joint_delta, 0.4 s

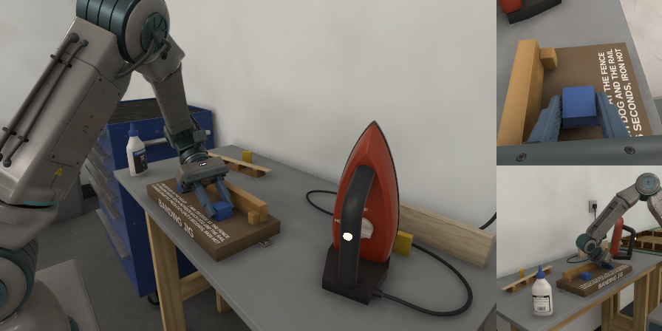R joints 7 33 45 115 -57 91 -22, 458 46 47, 0 -77 -64, -100 0 0, 38. Torso joints 399. Base. Camera 159 -467 364, 56 76 -34, 80 -60 -2

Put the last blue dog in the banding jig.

R500500500501500499500512 B500500500
